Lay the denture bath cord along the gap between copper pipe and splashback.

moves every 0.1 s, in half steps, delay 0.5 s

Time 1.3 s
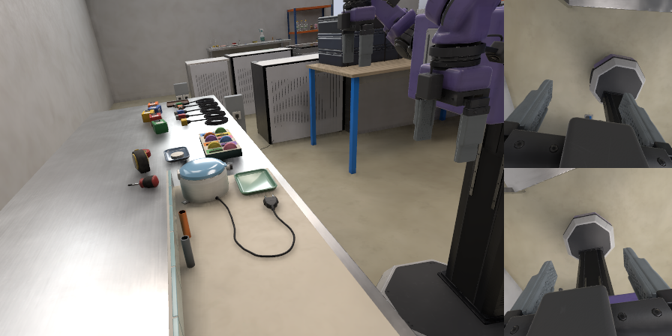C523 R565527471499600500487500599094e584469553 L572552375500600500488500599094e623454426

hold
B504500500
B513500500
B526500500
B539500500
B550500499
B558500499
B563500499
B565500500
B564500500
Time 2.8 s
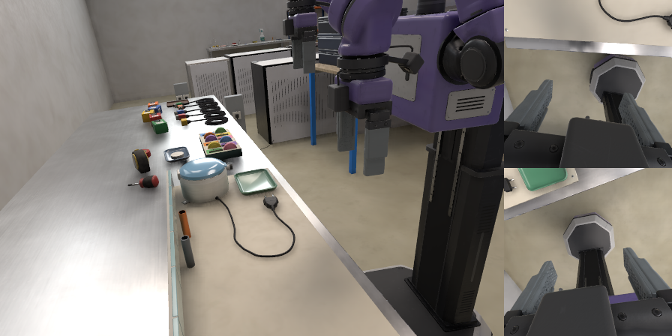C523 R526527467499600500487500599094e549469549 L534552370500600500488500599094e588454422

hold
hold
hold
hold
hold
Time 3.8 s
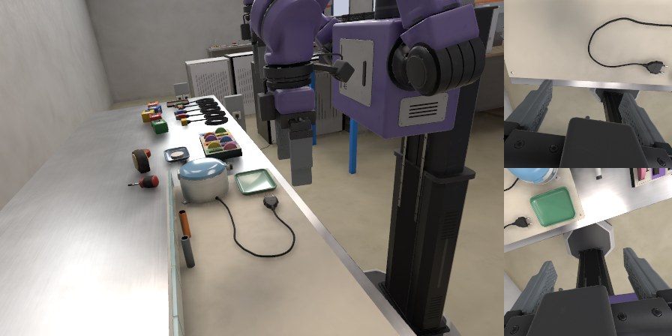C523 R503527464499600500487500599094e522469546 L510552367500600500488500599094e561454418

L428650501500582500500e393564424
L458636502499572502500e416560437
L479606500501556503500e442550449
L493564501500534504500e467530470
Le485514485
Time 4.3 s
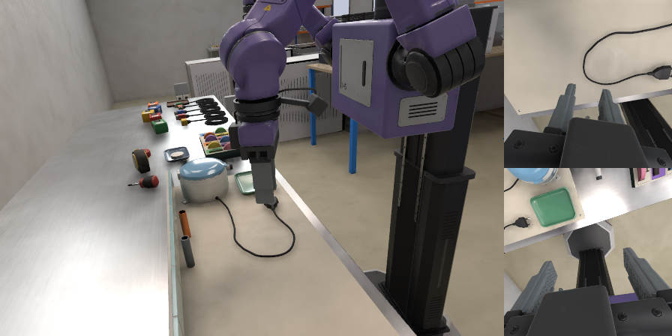C523 R503527464499600500487500599094e522469546 L496565367501600500521500598034e550457409

hold
L500502500
hold
hold
L500504500
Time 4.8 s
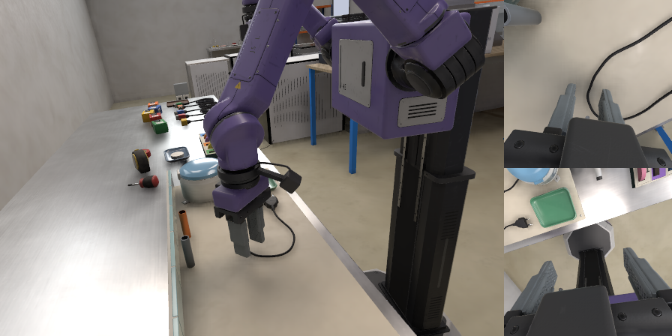C523 R502527464499600500487500599094e522469546 L489588367501600501559499581034e533468397

L500508500
L500512500
L500512500
L500514500
L500514500
L500514500
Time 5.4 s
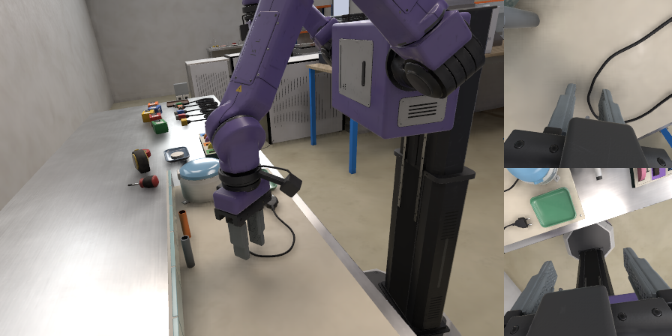C523 R502527464499600500487500599094e522469546 L489589367500600500560500580034e533468396

L500514500
L500500500
hold
hold
hold
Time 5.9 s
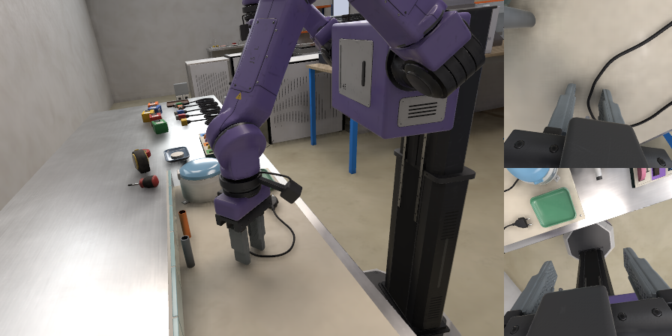C523 R502527464499600500487500599094e522469546 L489592367500600500560500580034e531470395

hold
hold
L500500500500500500466
hold
hold
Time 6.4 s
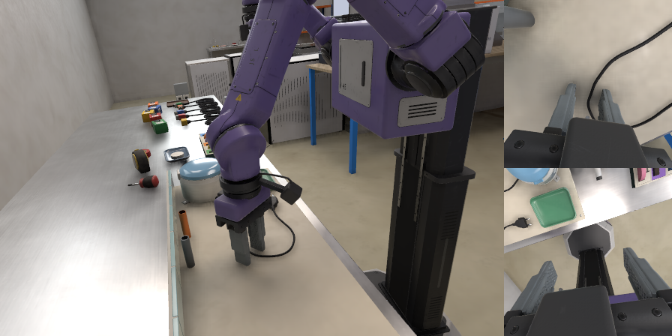C523 R502527464499600500487500599094e522469546 L489592367500600500560500580034e531470395

hold
hold
hold
L499484502500502500500
L494466506500504500500
L481444513500506500500
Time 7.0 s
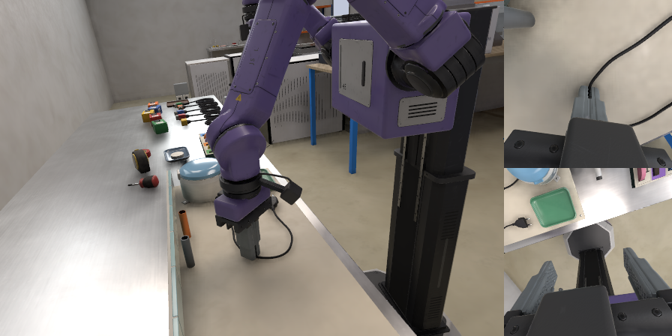C523 R502527464499600500487500599094e522469546 L489592367500600500560500580003e531470395

L468434521500506500500
L447430530500508500500
L431432537501508498500
L414442539501510498500
L402454539500510500500
L395470535500510500500e462538515
L393482527500508500500
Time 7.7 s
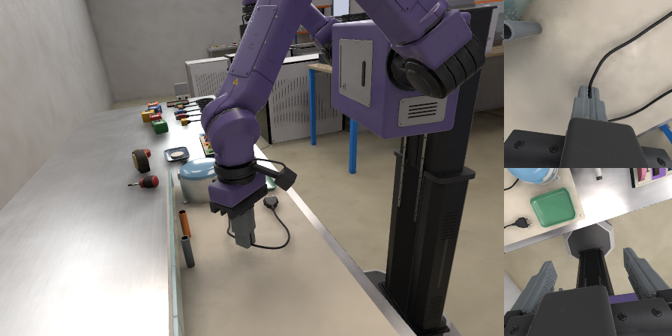C523 R502527464499600500487500599094e522469546 L486585369500600500562500578003e534467398

L401496518500508500500
L413504508
L433510501501506503500
L451510498
L471506498
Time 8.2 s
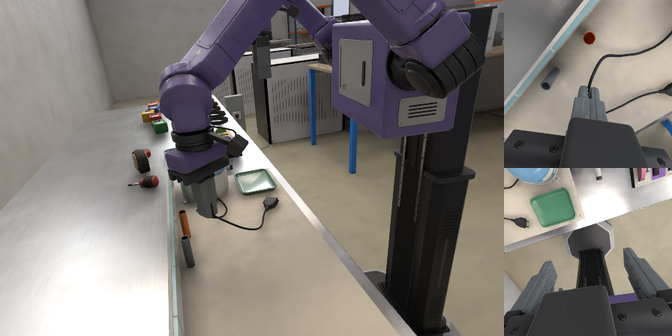C523 R502527464499600500487500599094e522469546 L469573377501600500567500574003e532469402

hold
hold
L500500500
hold
hold
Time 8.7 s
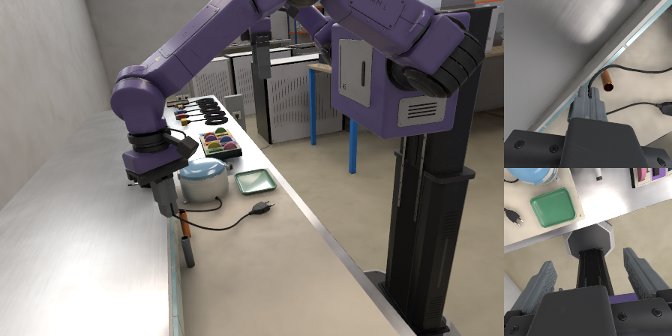C523 R502527464499600500487500599094e522469546 L452573379501600500571499571003e523480400

L508504498497498501500
L517506498496494503500
L532510495493488505500
L542512494490484506500
L548514492489482508500
L551518492489482508500
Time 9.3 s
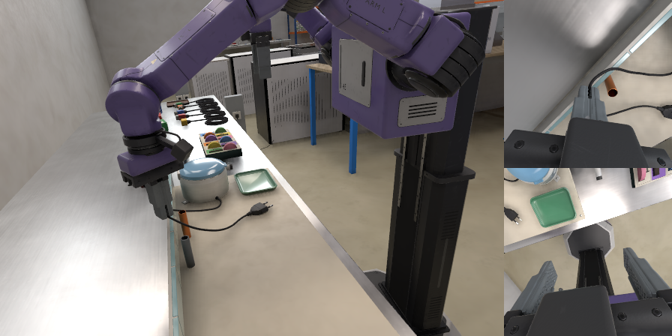C523 R502527464499600500487500599094e522469546 L450574378500600500571500571003e522481400

L544528490489482508500
L537538491489480508500e508492523
L525546493489480508500e499502513
L515550497488480509500e493510508
L508550498489484508500e490516506
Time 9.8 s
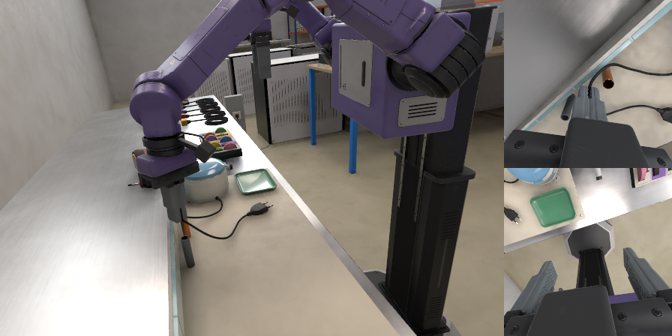C523 R502527464499600500487500599094e522469546 L457576377496600494564507577003e525477404

L504546500490484506500e488518505
L502536501493488505500e489514503
L500526500495490504500e492510502
Le495506502
L500508500497498501500
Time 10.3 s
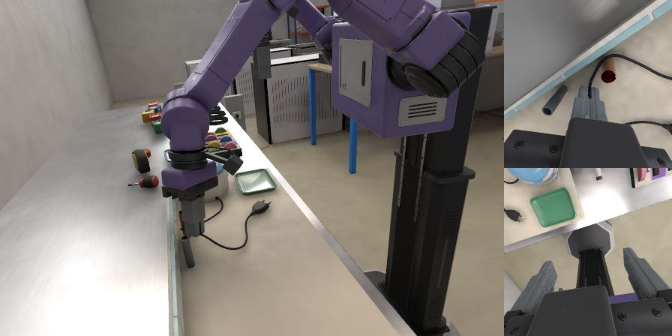C523 R502527464499600500487500599094e522469546 L463585376492599485552517584003e526475408

hold
hold
hold
L500496500500500500522
L500490500502500501533
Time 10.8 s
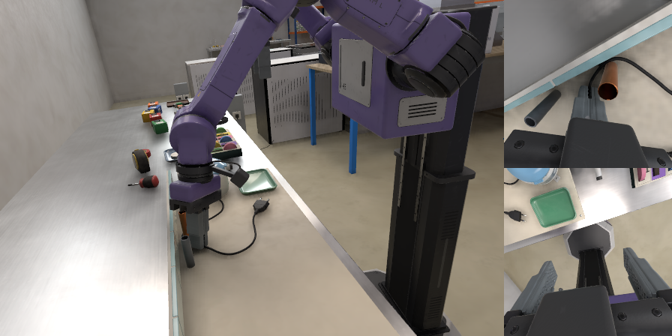C523 R502527464499600500487500599094e522469546 L464591376490598480545522587003e524478409

L503478502
L503464502500500500500
L505440498
L511424497
L522406494
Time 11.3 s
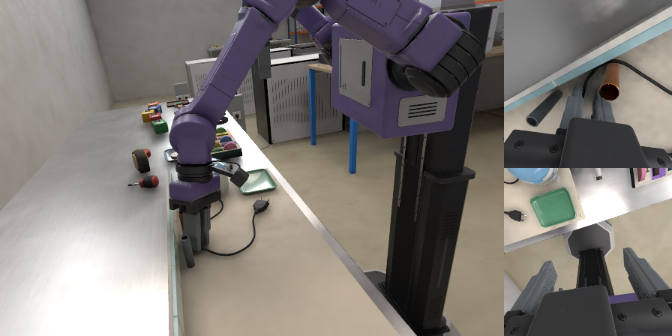C523 R502527464499600500487500599094e522469546 L463590375490597479544523587032e524478410

L531396490
L545394486
L554402482501500498540
L554424482501500498540
L546446484501500498540
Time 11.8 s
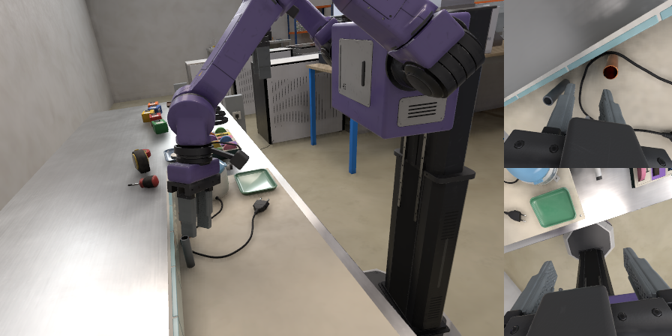C523 R502527464500600500487500599094e522469546 L465580376490597480544523587036e528473410

L528470491500500500518
hold
hold
hold
hold
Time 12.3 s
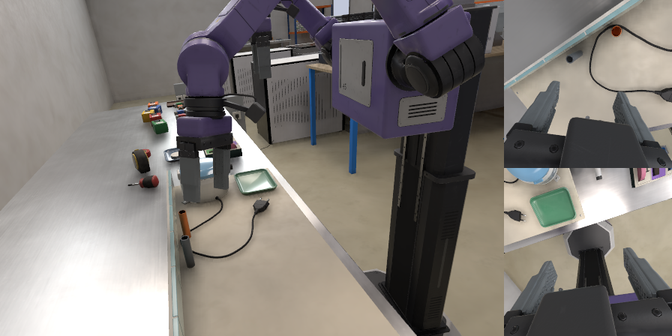C523 R503527464499600500487500599094e522469546 L474561373489597480545523587076e543461410

hold
hold
hold
hold
hold
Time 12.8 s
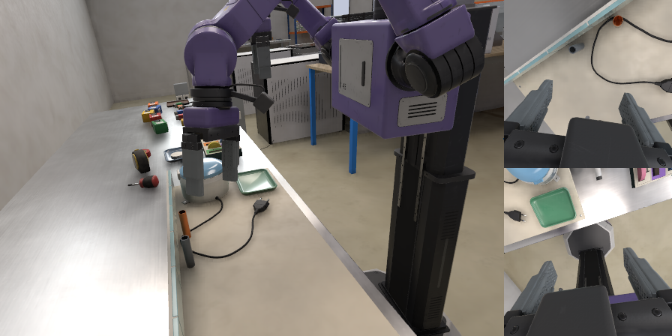C523 R502527464499600500487500599094e522469546 L476558372489597480545523587094e547458410

hold
hold
hold
hold
hold
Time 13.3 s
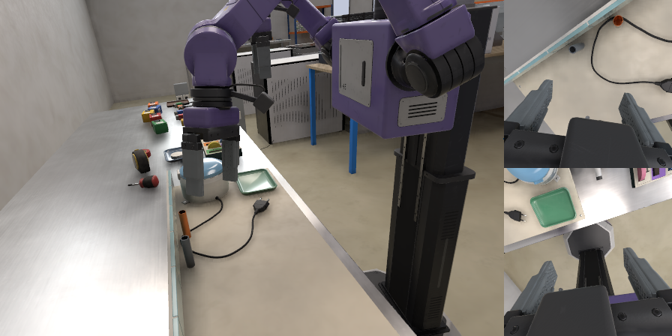C523 R502527464499600500487500599094e522469546 L476558372489597480544523587094e547458410

done
